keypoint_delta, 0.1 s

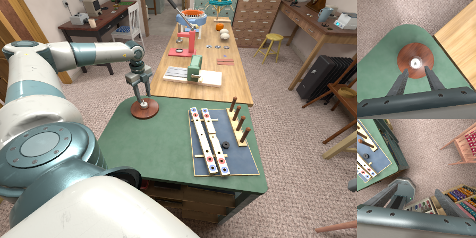R 448 355 75, 0 100 0, 75 0 -66, 128. L -191 552 660, 0 100 0, 65 0 76, 56. Base. Head 41 48. Camera 651, 0 74 67, 100 0 0

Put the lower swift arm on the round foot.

R500500500501500500501501500 L556491466506501495494501506 B500500500
